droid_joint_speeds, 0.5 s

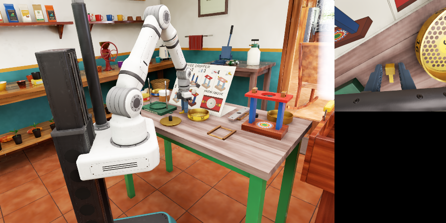R joints -50 36 111 1 33 -141, 379 383 21, -1 0 -100, 19 -98 0, 30. Torso joints 483. Base. Camera 127 -784 477, 11 93 -36, 99 -15 -6

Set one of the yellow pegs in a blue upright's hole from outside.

[0.00, 0.02, 0.00, 0.00, -0.02, 0.00, 0.93, 0.000, 0.000, 0.000, 0.000]
